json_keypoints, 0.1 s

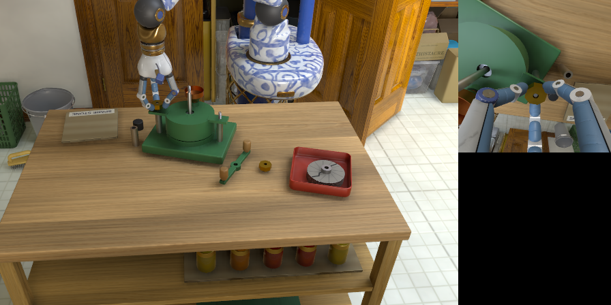R 463 -372 124, 1 1 -100, -32 -95 -1, 26, tips 0 -20 146, 19 11 146, -17 11 146. Base. Camera 1572 -287 761, -80 8 -59, 9 100 2
{"arm": {"points": [461.6, -373.3, 243.7, 469.9, -350.7, 124.0, 455.1, -393.8, 123.5], "thumb": [0.0, -19.8, 145.8], "index": [19.3, 10.7, 146.0], "middle": [-17.4, 10.8, 146.1]}, "base": [0.0, 0.0, 0.000]}

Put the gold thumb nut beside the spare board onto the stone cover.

{"arm": {"points": [463.5, -373.7, 243.5, 475.2, -362.5, 123.6, 452.1, -382.4, 123.4], "thumb": [1.0, -1.6, 136.4], "index": [-8.2, -5.8, 128.0], "middle": [7.6, -2.3, 131.0]}, "base": [0.1, -0.1, 0.000]}
